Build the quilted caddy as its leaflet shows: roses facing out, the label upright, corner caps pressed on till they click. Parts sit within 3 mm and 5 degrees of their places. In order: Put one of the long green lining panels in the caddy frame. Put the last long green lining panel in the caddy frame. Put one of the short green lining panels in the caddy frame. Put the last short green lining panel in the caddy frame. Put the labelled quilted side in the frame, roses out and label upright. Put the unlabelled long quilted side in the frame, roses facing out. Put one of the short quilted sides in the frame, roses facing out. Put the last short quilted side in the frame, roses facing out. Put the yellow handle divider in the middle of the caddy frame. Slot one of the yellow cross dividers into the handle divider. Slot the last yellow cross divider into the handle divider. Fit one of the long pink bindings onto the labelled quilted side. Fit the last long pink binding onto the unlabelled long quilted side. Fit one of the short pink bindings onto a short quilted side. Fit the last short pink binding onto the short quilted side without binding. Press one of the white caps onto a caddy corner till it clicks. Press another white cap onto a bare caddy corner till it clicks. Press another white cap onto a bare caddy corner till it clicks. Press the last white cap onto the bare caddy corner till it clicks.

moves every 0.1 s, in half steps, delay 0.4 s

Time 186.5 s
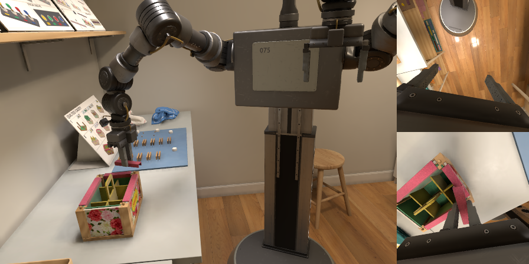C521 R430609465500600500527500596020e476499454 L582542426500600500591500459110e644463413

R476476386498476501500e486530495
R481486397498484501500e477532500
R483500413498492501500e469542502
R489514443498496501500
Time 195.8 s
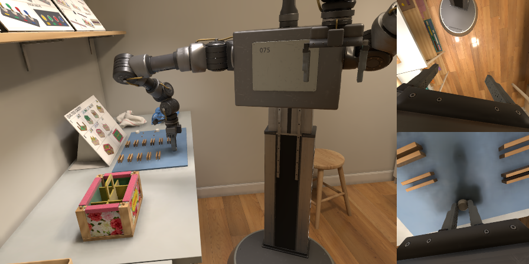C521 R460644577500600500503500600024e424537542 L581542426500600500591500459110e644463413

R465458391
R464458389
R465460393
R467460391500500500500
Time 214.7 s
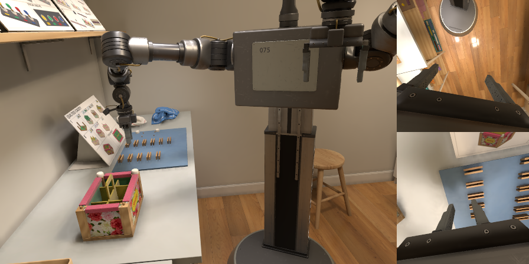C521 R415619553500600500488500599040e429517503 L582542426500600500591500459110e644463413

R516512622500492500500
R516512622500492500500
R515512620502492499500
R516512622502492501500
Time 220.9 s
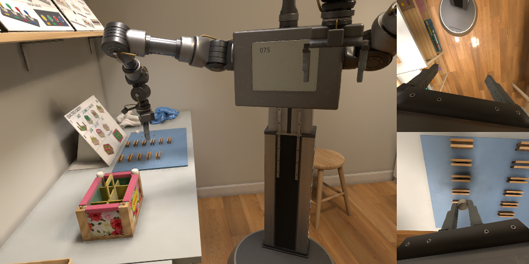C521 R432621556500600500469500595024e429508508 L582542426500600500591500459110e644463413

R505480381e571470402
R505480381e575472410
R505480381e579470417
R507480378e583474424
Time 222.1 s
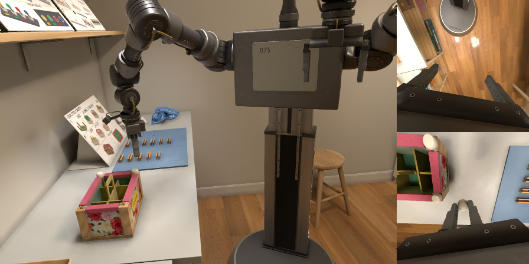C521 R435610485500600500469500595024e471493460 L582542426500600500591500459110e644463413

R505480381e545514476
R503480381e536516480
R505482381e523514486
R506488389e510514491
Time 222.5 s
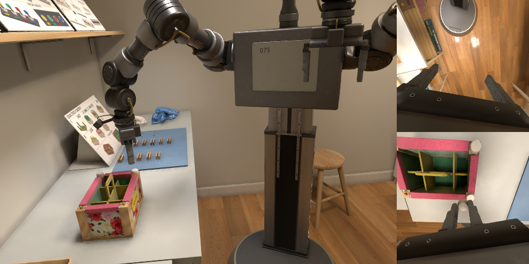C521 R436605462500600501469500595024e484495452 L582542426500600500591500459110e644463413

R505496401e505528488
R503510425
R502520454
R501522479
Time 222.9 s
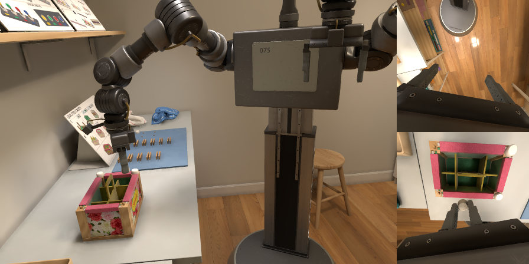C521 R437602441500600501469500595024e489498449 L582542426500600500591500459110e644463413

hold
R499504498
hold
hold
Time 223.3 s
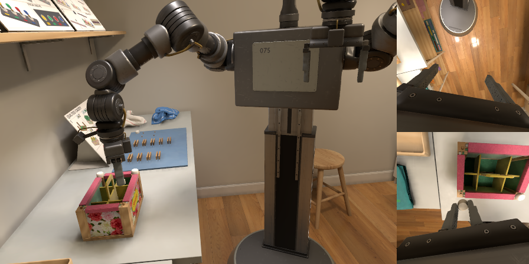C521 R438603426500600501469500595024e489503447 L582542426500600500591500459110e644463413

R501524502e502526491
R499546502e503546487
R499560502
R498552499
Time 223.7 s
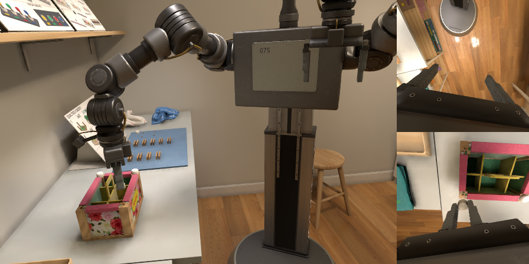C521 R438605425500600500469500595024e488504447 L582542426500600500591500459110e644463413

R498540501
R500526500
R500518500
R502516499
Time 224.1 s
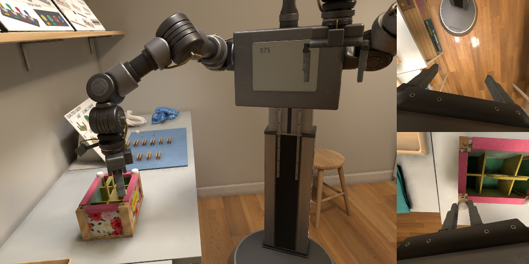C521 R438613425500600500469500595024e487513445 L582542426500600500591500459110e644463413

R500516500
R500516500
hold
R501516502
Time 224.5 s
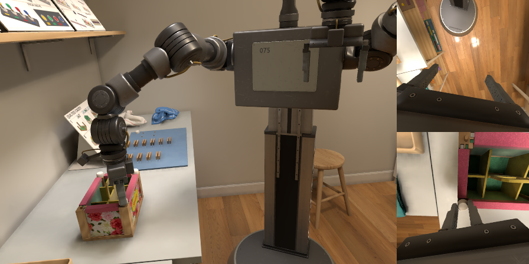C521 R438619425500600500469500595024e487516445 L582542426500600500591500459110e644463413

hold
hold
R502506501
R502498501
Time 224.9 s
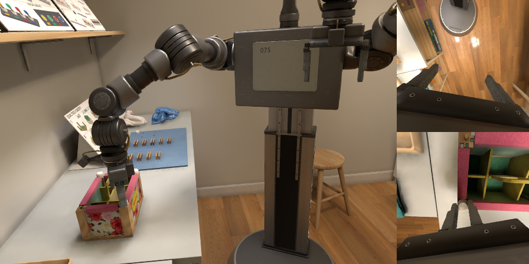C521 R438619425500600500469500595024e487517445 L582542426500600500591500459110e644463413

R502496501
hold
hold
hold
hold
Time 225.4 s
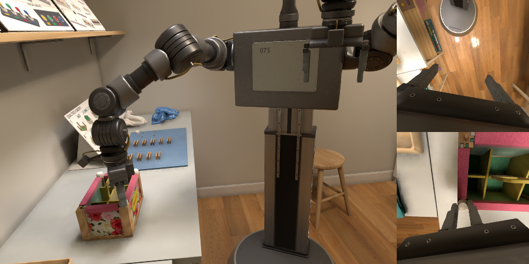C521 R438619425500600500469500595024e487516445 L581542426500600500591500459110e644463413

R499496498500500500516
hold
R500496500
hold
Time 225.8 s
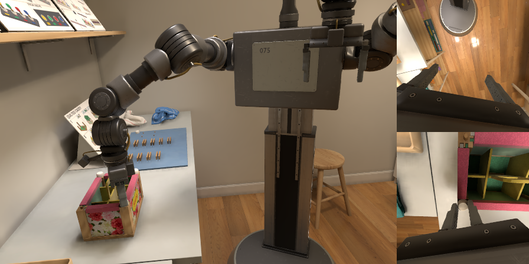C521 R438619425500600500469500595024e487516445 L582542426500600500591500459110e644463413

hold
R501488502
R499470504
R500456523500502500500
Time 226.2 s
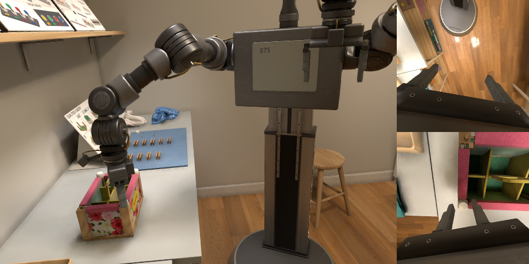C521 R438619425500600500469500595040e487516445 L582542426500600500591500459110e644463413

R502456553500506500500
R502462584500514500500
R500474608500524500500
R500484616502532499500
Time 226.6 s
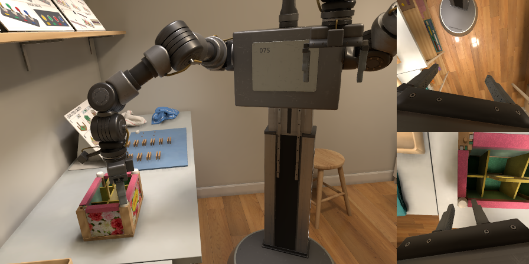C521 R438614426500600500469500595040e488513445 L581542426500600500591500459110e644463413

R500488618502538499500
R501490614502540499500
R499490614500542500500e470474518
R499488612500542500500
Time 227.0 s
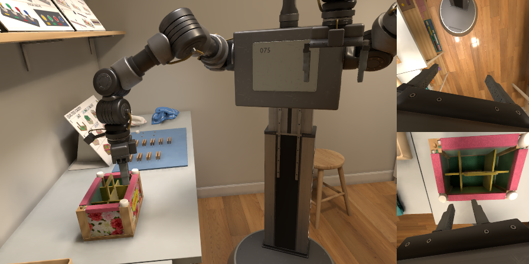C521 R438608445500600500483500599040e490506446 L582542426500600500591500459110e644463413

R499488614502542499500
R501488614502542499500
R501488614502542499500
R501488612500542500500
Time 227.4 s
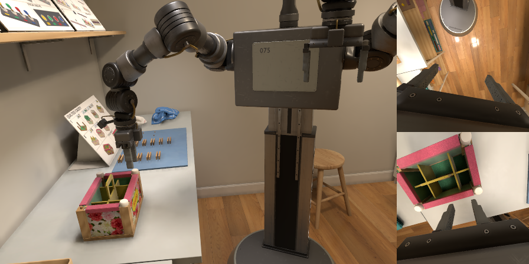C521 R438606467500600499511501599040e485501449 L582542426500600500591500459110e644463413

R501490612502542499500e430482548
R499490614502542499500e427484553
R499488612502542499500e425488561
R499488614500542500500e423488568
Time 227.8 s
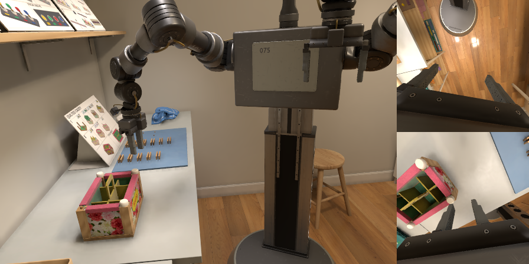C521 R438604489500600500538500592040e475498455 L582542426500600500591500459110e644463413

R501488612500542500500e425486574
R501488612500542500500e427488582
R501490612502542499500e430490587
R501490612502542499500e435490592
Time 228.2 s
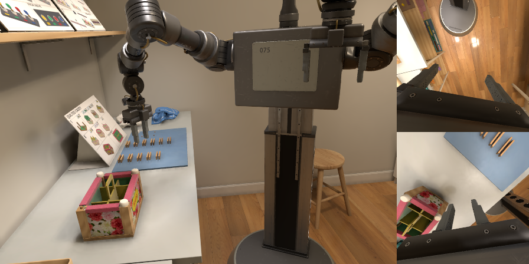C521 R438602511500600500563500578040e460495467 L581542426500600500591500459110e644463413

R501488614502542499500e439494597
R501488614500542500500
R501488612500542500500
R501488614500542500500
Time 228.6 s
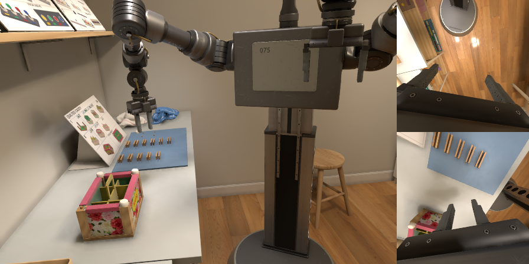C521 R438600530500600500580500560040e449493480 L582542426500600500591500459110e644463413

R501488614502540499500
R502488615502538499500
R502490615500534500500
R501496612501526502500
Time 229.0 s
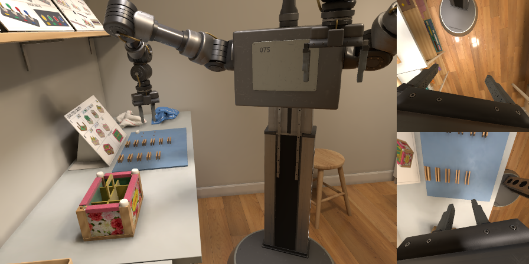C521 R439598552500600500594500534040e438492500 L581542426500600500591500459110e644463413

R500506601501516502500
R501516572
R501524541
R500520516
